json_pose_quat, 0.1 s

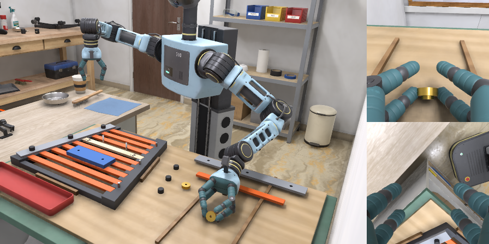R 400 -240 198, 0 0 -100, -94 34 0, 60, tips 19 -38 131, 19 38 131, -19 37 131, -19 -38 131. L 416 642 44, 82 46 -34, 48 -87 0, 19, tips 18 18 131, 19 -18 131, -19 -19 131, -19 18 131. Base. Camera 903 1178 587, -54 -75 -38, -82 57 4
{"right": {"position": [0.400, -0.240, 0.198], "rotation": [0.001, -0.575, 0.818, 0.000], "gripper": 0.060, "thumb": [0.019, -0.038, 0.131], "index": [0.019, 0.038, 0.131], "middle": [-0.019, 0.037, 0.131], "ring": [-0.019, -0.038, 0.131]}, "left": {"position": [0.416, 0.642, 0.044], "rotation": [0.145, -0.793, -0.204, -0.555], "gripper": 0.019, "thumb": [0.018, 0.018, 0.131], "index": [0.019, -0.018, 0.131], "middle": [-0.019, -0.019, 0.131], "ring": [-0.019, 0.018, 0.131]}, "base": [0.000, 0.000, 0.000]}

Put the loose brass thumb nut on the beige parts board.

{"right": {"index": [0.019, 0.038, 0.132], "middle": [-0.019, 0.038, 0.131]}, "left": {"position": [0.411, 0.639, 0.041], "rotation": [0.145, -0.793, -0.204, -0.556], "thumb": [0.018, 0.017, 0.131], "middle": [-0.019, 0.013, 0.115], "ring": [-0.019, -0.013, 0.115]}}
